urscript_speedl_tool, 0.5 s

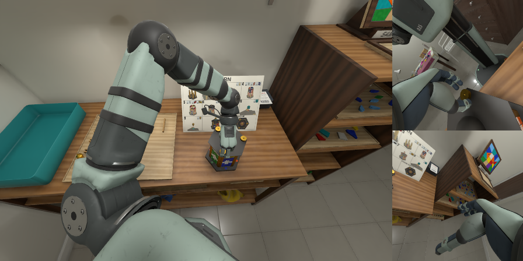R 402 261 81, 0 100 0, 55 -1 84, 81, tips 13 -10 103, 18 89 104, 3 90 105, -11 90 102. L 104 505 287, 1 100 -1, -3 1 100, 33, tips 14 -15 104, 20 -61 105, 5 -61 105, -8 -34 51. Base. Head 33 53. Camera 683, 0 80 60, 100 0 0

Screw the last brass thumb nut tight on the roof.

speedl(in_tool([0.000, -0.001, 0.000, 0.00, 0.00, 0.00]), a=5) # right
rq_move(0) # right
set_thumb([0.000, 0.000, 0.000]) # right
set_index([0.000, 0.000, 0.000]) # right
set_middle([0.000, 0.000, 0.000]) # right
set_ring([0.000, 0.000, 0.000]) # right
speedl(in_tool([-0.002, -0.002, -0.001, -0.02, 0.00, -2.01]), a=5) # left
rq_move(146) # left
set_thumb([0.000, 0.000, 0.000]) # left
set_index([-0.002, -0.002, 0.000]) # left
set_middle([0.000, 0.000, 0.000]) # left
set_ring([0.000, 0.002, 0.004]) # left
set_base([0.000, 0.000, 0.000])
set_head([0.00, 0.00])
